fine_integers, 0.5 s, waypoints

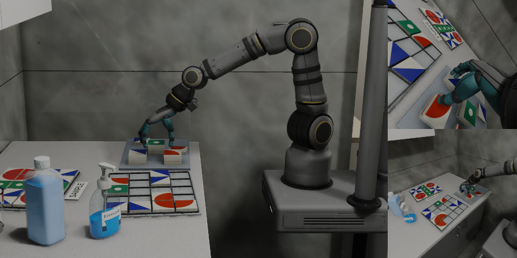R 490 -21 986, 0 0 -100, 100 5 0, 60, tips 13 3 105, 18 75 105, 3 75 105. Base. Camera 416 1590 1490, -2 -96 -27, -100 2 1
49024,-2084,98605,-21645,-22706,-9,5970,1295,298,10471,1824,7519,10537,297,7537,10540,0,0,0

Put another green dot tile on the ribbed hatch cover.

50068,-14418,97187,-21838,-22572,86,6035,1293,255,10469,1820,7540,10536,304,7484,10539,6,-4,-3
